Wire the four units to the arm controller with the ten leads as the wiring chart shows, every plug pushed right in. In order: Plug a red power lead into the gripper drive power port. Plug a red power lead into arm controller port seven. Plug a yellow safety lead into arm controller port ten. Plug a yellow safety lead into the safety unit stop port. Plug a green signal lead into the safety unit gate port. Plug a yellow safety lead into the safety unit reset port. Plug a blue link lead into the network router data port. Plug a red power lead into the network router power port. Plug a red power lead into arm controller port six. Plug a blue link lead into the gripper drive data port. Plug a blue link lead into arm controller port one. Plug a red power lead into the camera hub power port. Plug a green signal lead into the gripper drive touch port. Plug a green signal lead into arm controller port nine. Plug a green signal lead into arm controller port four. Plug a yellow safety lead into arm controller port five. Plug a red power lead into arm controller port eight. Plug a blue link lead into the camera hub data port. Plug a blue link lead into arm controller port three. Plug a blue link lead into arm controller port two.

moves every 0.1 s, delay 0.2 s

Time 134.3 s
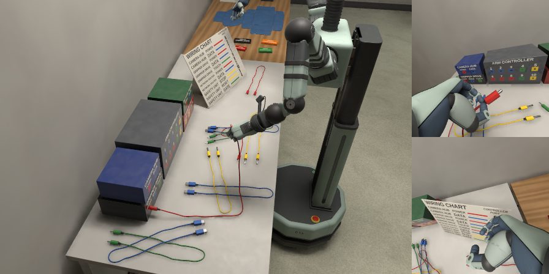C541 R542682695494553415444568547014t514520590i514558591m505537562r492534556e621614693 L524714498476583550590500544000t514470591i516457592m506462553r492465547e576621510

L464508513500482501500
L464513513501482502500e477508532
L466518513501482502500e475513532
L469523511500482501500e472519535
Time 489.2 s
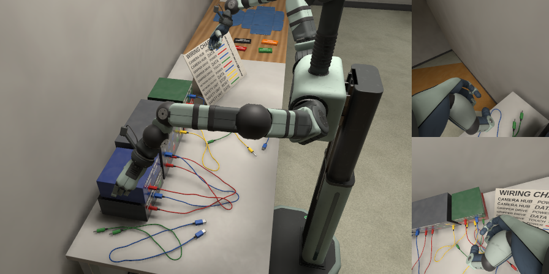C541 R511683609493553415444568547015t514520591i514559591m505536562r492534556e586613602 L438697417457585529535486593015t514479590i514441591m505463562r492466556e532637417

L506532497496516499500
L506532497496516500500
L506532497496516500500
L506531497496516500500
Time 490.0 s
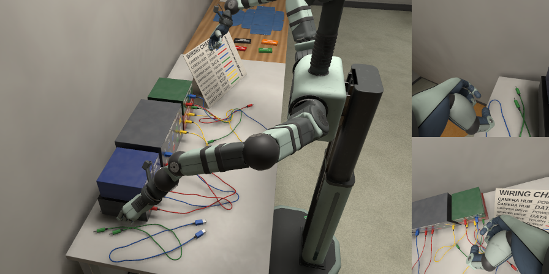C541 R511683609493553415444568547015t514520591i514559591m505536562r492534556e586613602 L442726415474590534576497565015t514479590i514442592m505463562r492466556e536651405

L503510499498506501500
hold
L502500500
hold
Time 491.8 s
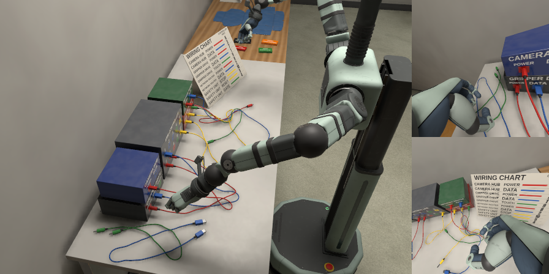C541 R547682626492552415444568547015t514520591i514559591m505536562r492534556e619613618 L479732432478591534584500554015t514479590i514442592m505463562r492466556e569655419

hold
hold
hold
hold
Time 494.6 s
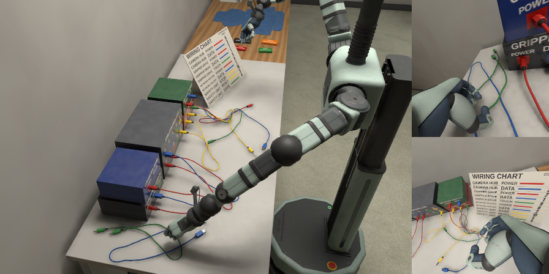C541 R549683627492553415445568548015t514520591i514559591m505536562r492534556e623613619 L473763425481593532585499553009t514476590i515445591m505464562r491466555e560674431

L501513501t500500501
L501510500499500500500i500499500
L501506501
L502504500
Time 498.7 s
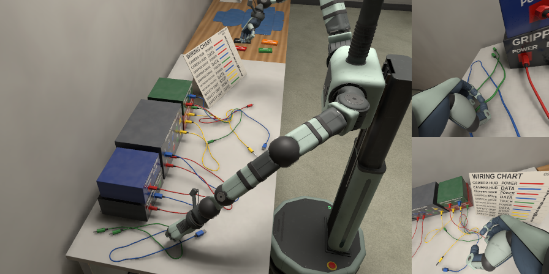C541 R549683627492553415445568548015t514520591i514559591m505536562r492534556e623613619 L472764425480593532585500553000t515469591i516457592m505463556r491465550e559676432

L497468499500495500500
L496466499500495500500
L496466499500494500500
L496466499500494500500
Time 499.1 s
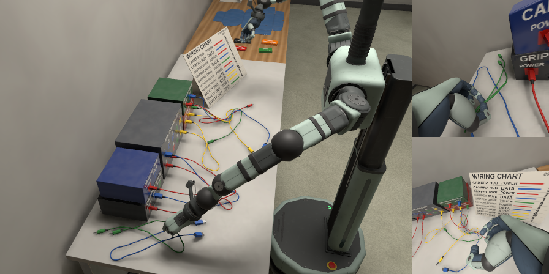C541 R549683627492553415445568548015t514520591i514559591m505536562r492534556e623613619 L470751424478593530580500560000t515469591i516457592m505463556r491465550e560666431

L495465499500494500500
L495464499500493500500e501486503
L494462499500491501500
L494462498500490501500
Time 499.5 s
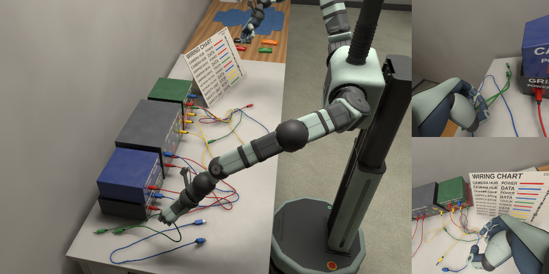C541 R549683627492553415445568548015t514520591i514559591m505536562r492534556e623613619 L468738423475593529575500566000t515469591i516457592m505463556r491465550e561659431

L493461499500490501500
L493460499500490501500
L493460499500490501500
L494461499500490501500
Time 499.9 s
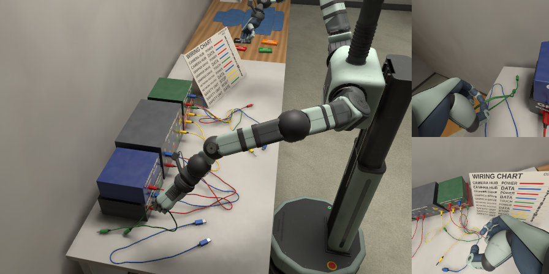C541 R549683627492553415445568548015t514520591i514559591m505536562r492534556e623613619 L464719422470592525563500578000t515469591i516457592m505463556r491465550e561651435

L494461499501490500500
L495460499501490500500
L498460499500490501500
L500461498499490501500
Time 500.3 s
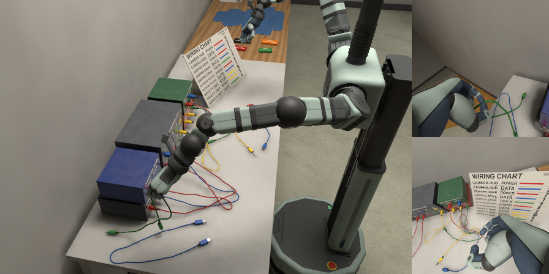C541 R549683627492553415445568548015t514520591i514559591m505536562r492534556e623613619 L461704421466592521552500585000t515469591i516457592m505463556r491465550e559646441

L503460497500490501500
L505460497500490500500
L507460496500490500500
L506461498500490501500t500496498i501505497
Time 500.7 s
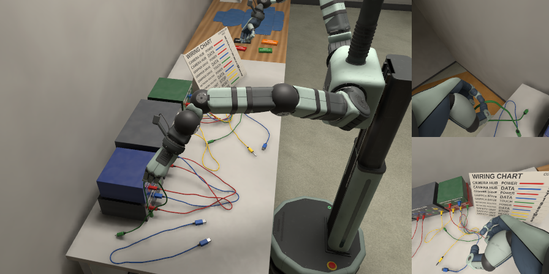C541 R549683627492553415445568548015t514520591i514559591m505536562r492534556e623613619 L461684420462591515536500593000t515469590i516457592m505463556r491465550e554643455

L505460498500490502500i501504498
L506459499500491501500
L511464496500491500500i500504497
L516469493500490500500i500505497
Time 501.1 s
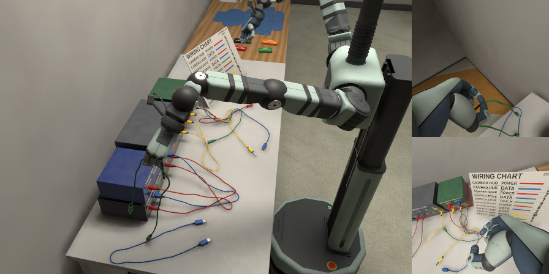C541 R549683627492553415445568548015t514520591i514559591m505536562r492534556e623613619 L462669419459591510524500597000t515469590i516457592m505463556r491465550e550647463

L522477490500491499500i500504497m500500499r500500499
L528485489500492498500i501504498
L532490489500492498500m500500501r501500500e506486503
L533492489499493498500i501505497m500500501
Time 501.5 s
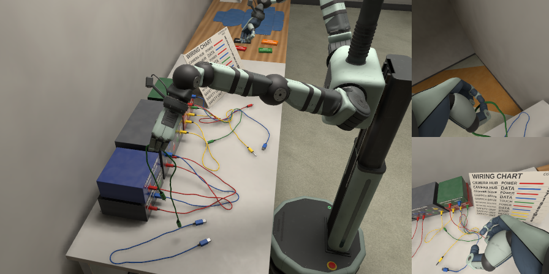C541 R549683627492553415445568548015t514520591i514559591m505536562r492534556e624613619 L469655415459591504508500600000t515469590i516457592m505463555r491465549e553640463

L533494488499493498500t501495498m500499500
L534497487500493498500i501506496m500499498r499499499e514480496
L532500488500494498500t501494497e521474491
L530501490500496498500t501493497i502507496m500500498r499499498e526472487
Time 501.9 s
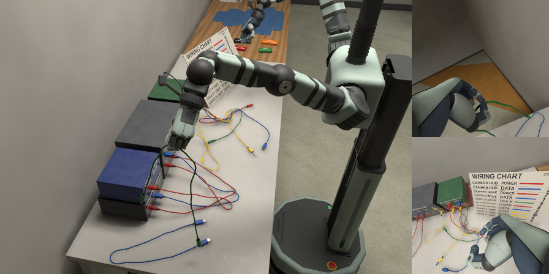C541 R549683627492552415445568547015t514520591i514559591m505536562r492534556e623613619 L481651411461592499498500600000t515469590i516457592m505463556r492465549e556635463

L529502492500497499500t501494497e528474485
L527503493500497500500i501506496e527479486
L526503492500497500500t500497499i501504498e525482489
L523503493500497500500m500500501r500501501e521486493
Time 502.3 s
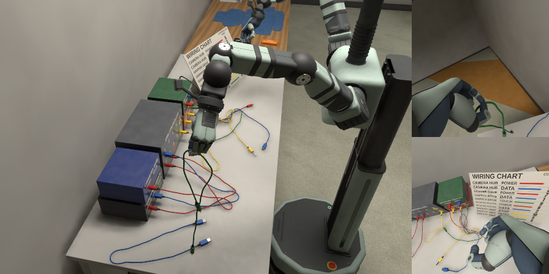C541 R549683627492553415445568547015t514520591i514559591m505536562r492534556e623613619 L493652406463593497491500600000t515469591i516457592m505462553r491464547e568622457

L518502495500497500500m500500502r500501502e514491496
L512501496e507495498
L507501498t500496498m500501502
L503500499
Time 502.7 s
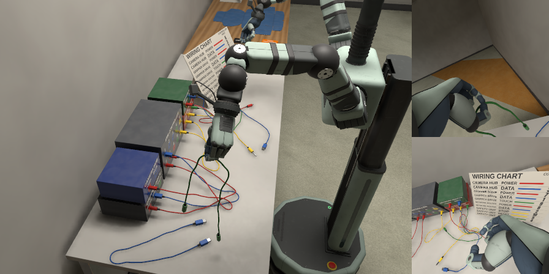C541 R549683627492553415445568547015t514520591i514559591m505536562r492534556e623613619 L503653403462593495487500599000t515470591i516457592m505462554r491465548e579615453

hold
hold
hold
hold
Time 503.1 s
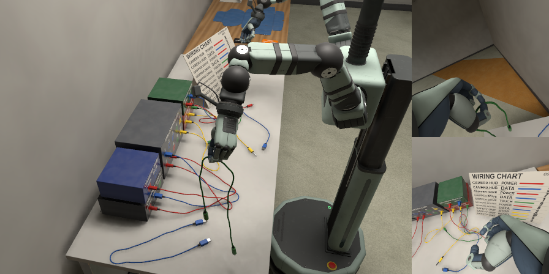C541 R549683627492553415445568548015t514520591i514559591m505536562r492534556e623613619 L504653402463593495487500599000t515470591i516457592m505463556r491465549e580614453

hold
L503500500
hold
L502499500r501500501
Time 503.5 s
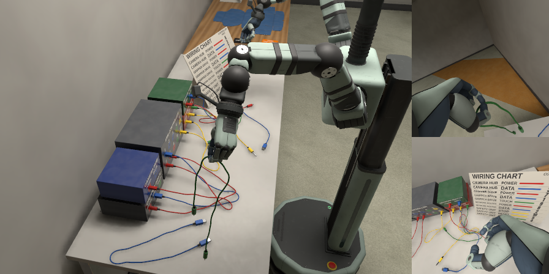C541 R549683627492553415445568548015t514520591i514559591m505536562r492534556e623613619 L504653402463593495487500599000t515470591i516457592m505463556r491465549e580614452

hold
hold
hold
hold
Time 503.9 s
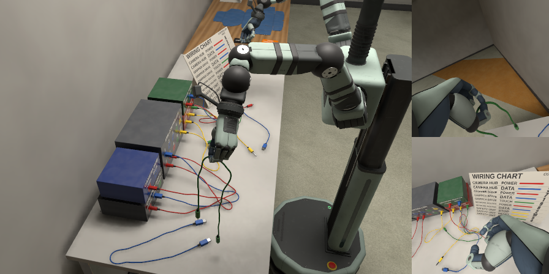C541 R549683627492553415445568548015t514520591i514559591m505536562r492534556e623613619 L504653402463593495487500599000t515470591i516457592m505463556r492465550e581614452

hold
hold
hold
hold
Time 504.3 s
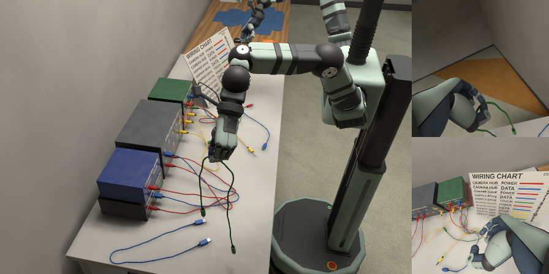C541 R549683627492553415445568548015t514520591i514559591m505536562r492534556e623613619 L504653402463593495487500599000t515470591i516457592m505463556r492465550e580614452

hold
hold
hold
hold
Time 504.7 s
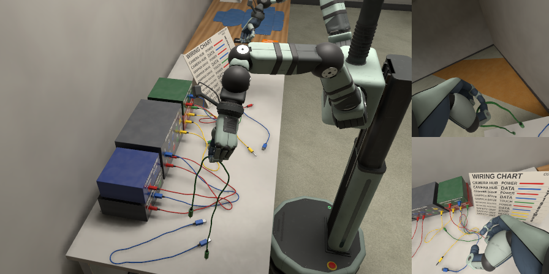C541 R549683627492553415445568548015t514520591i514559591m505536562r492534556e623613619 L504653402463593495487500599000t515470591i516457592m505463556r492465550e580614452

hold
hold
hold
hold
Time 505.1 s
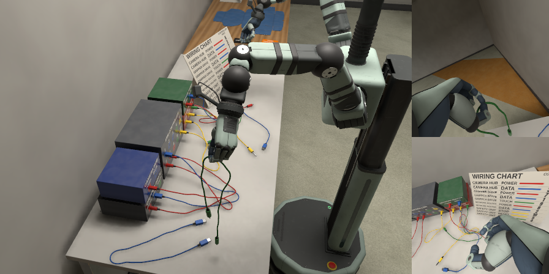C541 R549683627492553415445568548015t514520591i514559591m505536562r492534556e623613619 L504653402463593495487500599000t515470591i516457592m505463556r492465550e580614452

hold
hold
hold
hold
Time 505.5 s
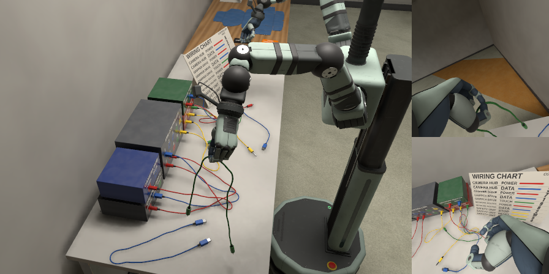C541 R549683627492553415445568548015t514520591i514559591m505536562r492534556e623613619 L504653402463593495487500599000t515470591i516457592m505463556r492465550e580614452

hold
hold
hold
hold
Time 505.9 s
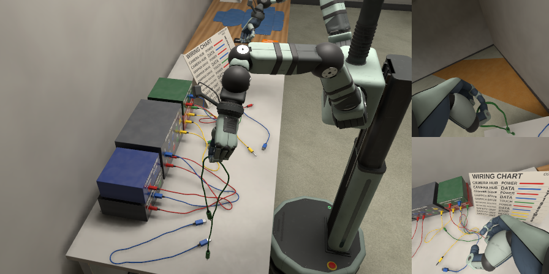C541 R549683627492553415445568548015t514520591i514559591m505536562r492534556e623613619 L504653402463593495487500599000t515470591i516457592m505463556r492465550e580614452

hold
hold
hold
hold
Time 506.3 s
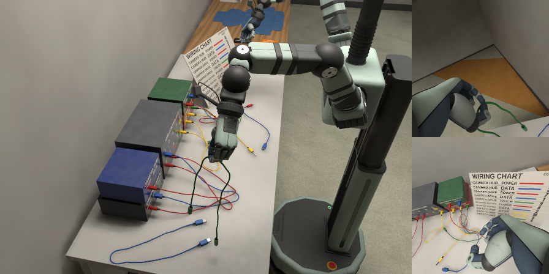C541 R549683627492553415445568548015t514520591i514559591m505536562r492534556e623613619 L504653402463593495487500599000t515470591i516457592m505463556r492465550e580614452

hold
hold
hold
hold
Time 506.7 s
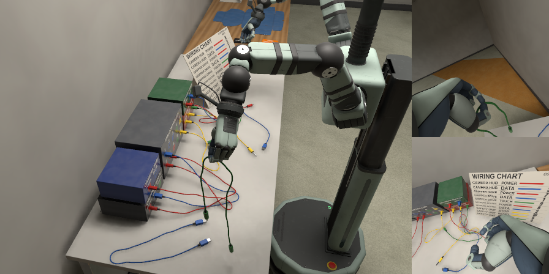C541 R549683627492553415445568548015t514520591i514559591m505536562r492534556e623613619 L504653402463593495487500599000t515470591i516457592m505463556r492465550e580614452

hold
hold
hold
hold
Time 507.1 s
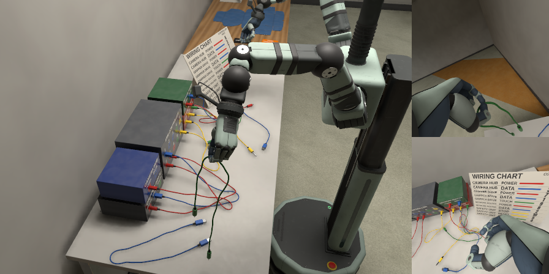C541 R549683627492553415445568548015t514520591i514559591m505536562r492534556e623613619 L504653402463593495487500599000t515470591i516457592m505463556r492465550e580614452

hold
hold
hold
hold
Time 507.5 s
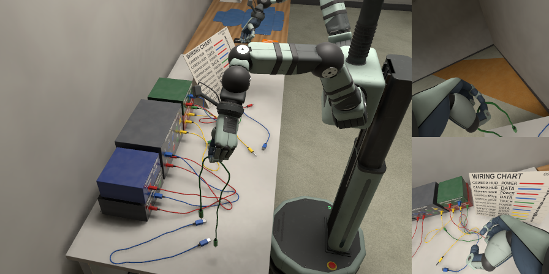C541 R549683627492553415445568548015t514520591i514559591m505536562r492534556e623613619 L504653402463593495487500599000t515470591i516457592m505463556r492465550e580614452

hold
hold
hold
hold
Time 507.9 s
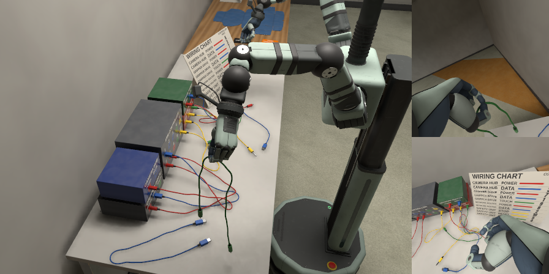C541 R549683627492553415445568548015t514520591i514559591m505536562r492534556e623613619 L504653402463593495487500599000t515470591i516457592m505463556r492465550e580614452

hold
hold
hold
hold
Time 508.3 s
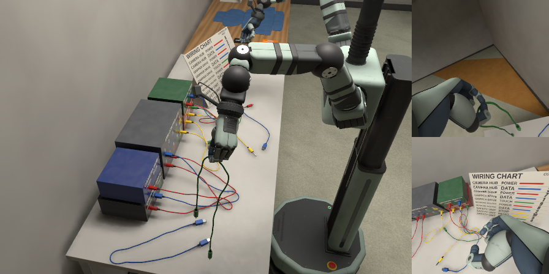C541 R549683627492553415445568548015t514520591i514559591m505536562r492534556e623613619 L504653402463593495487500599000t515470591i516457592m505463556r492465550e580614452

hold
hold
hold
hold
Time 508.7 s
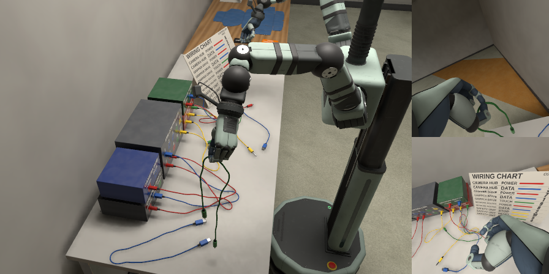C541 R549683627492553415445568548015t514520591i514559591m505536562r492534556e623613619 L504653402463593495487500599000t515470591i516457592m505463556r492465550e580614452

hold
hold
hold
hold
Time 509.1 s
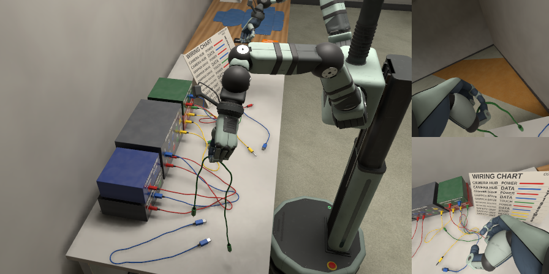C541 R549683627492553415445568548015t514520591i514559591m505536562r492534556e623613619 L504653402463593495487500599000t515470591i516457592m505463556r492465550e580614452

hold
hold
hold
hold
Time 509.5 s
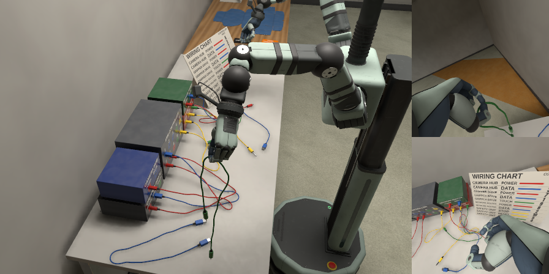C541 R549683627492553415445568548015t514520591i514559591m505536562r492534556e623613619 L504653402463593495487500599000t515470591i516457592m505463556r492465550e580614452

hold
hold
hold
hold
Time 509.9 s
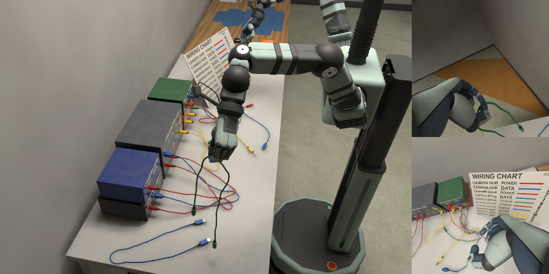C541 R549683627492553415445568548015t514520591i514559591m505536562r492534556e623613619 L504653402463593495487500599000t515470591i516457592m505463556r492465550e580614452

hold
hold
hold
hold
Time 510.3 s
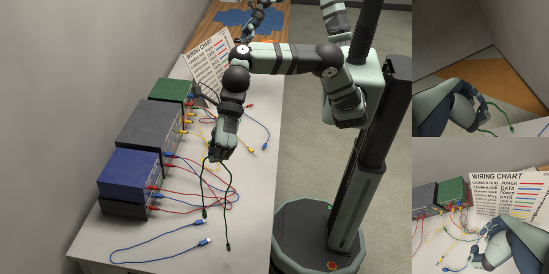C541 R549683627492553415445568548015t514520591i514559591m505536562r492534556e623613619 L504653402463593495487500599000t515470591i516457592m505463556r492465550e580614452

hold
hold
hold
hold
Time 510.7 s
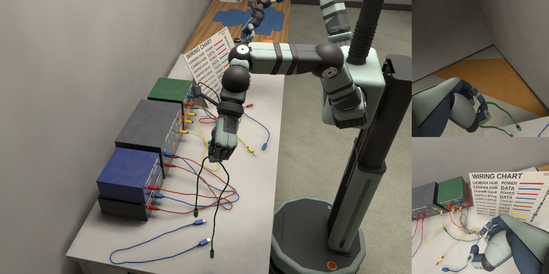C541 R549683627492553415445568548015t514520591i514559591m505536562r492534556e623613619 L504653402463593495487500599000t515470591i516457592m505463556r492465550e580614452

L503502500
L505505501e503497501
L509509502e508495501
L512512502e510495496
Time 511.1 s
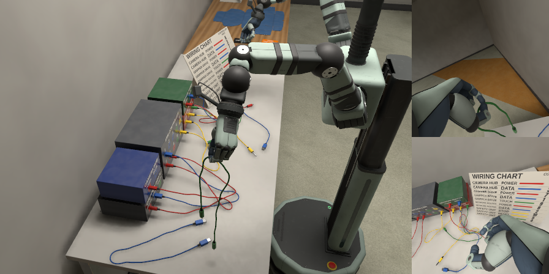C541 R549683627492553415445568548015t514520591i514559591m505536562r492534556e623613619 L505654402463593495487500599000t515470591i516457592m505463556r492465550e582613452

L514514502
L513515502
L513515502
L513516503
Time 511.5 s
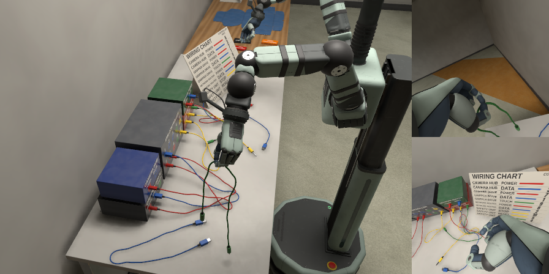C541 R549683627492552415445568547015t514520591i514559591m505536562r492534556e623613619 L509659403463593495487500599000t515470591i516457592m505463556r492465550e586612450

L512518506
L512521509e506494509
L513524512e504490520
L514524515i500504497e502492517
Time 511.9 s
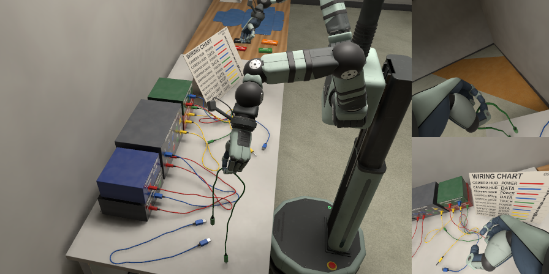C541 R549683627492553415445568548015t514520591i514559591m505536562r492534556e623613619 L514668406462593495487500599000t515470591i516457592m505463556r492465550e592610448

L513525515e500496510
L512526513i501504497e498499504
L512527513
L512527514
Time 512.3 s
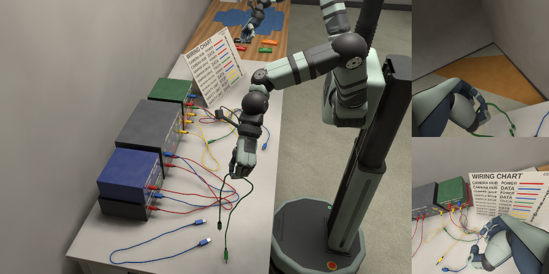C541 R549683627492552415445568547015t514520591i514559591m505536562r492534556e623613619 L519678411463593495486500599000t514470591i516457592m506463556r492465550e593608453

L512527514
L512526514
L512526515
L512526515
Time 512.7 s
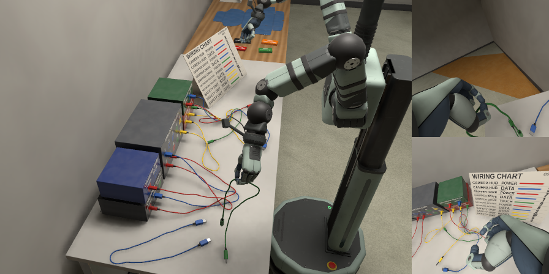C541 R549683627492553415445568548015t514520591i514559591m505536562r492534556e623613619 L524692418463593495486500599000t514470591i516457592m505463556r492465550e591609452

L512526514
L512526514
L512526515
L511527516
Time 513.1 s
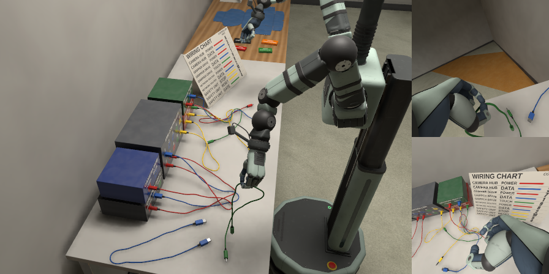C541 R549683627492553415445568548015t514520591i514559591m505536562r492534556e623613619 L528703424463593495486500599000t514470591i516457592m505463556r492465550e587610453

L510527518
L510528520500500499500
L509528521
L509528521
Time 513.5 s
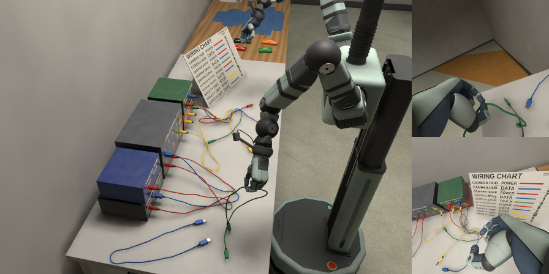C541 R549683627492553415445568548015t514520591i514559591m505536562r492534556e623613619 L534717433463593495486500599000t514470591i516457592m505463556r492465550e575616459

L509528521e473521518
L510528521
L510528521500501499500
L509528521
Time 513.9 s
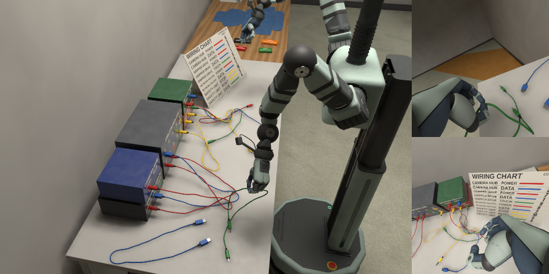C541 R549683627492553415445568548015t514520591i514559591m505536562r492534556e623613619 L537730443464593495486500599000t514470591i516457592m505463556r492465550e563625467

L509528522
L509528522501500500500
L509528521501500499500
L510528520
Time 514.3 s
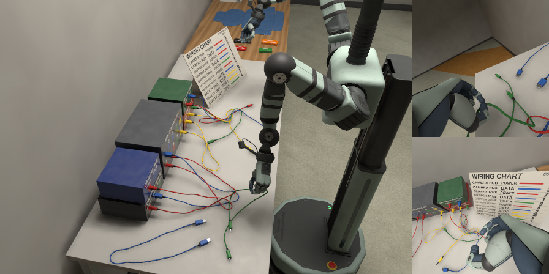C541 R549683627492553415445568548015t514520591i514559591m505536562r492534556e623613619 L540741451465593495487501599000t514470591i516457592m505463556r492465550e556634477

L510528520
L509528520
L507526518
L506523514
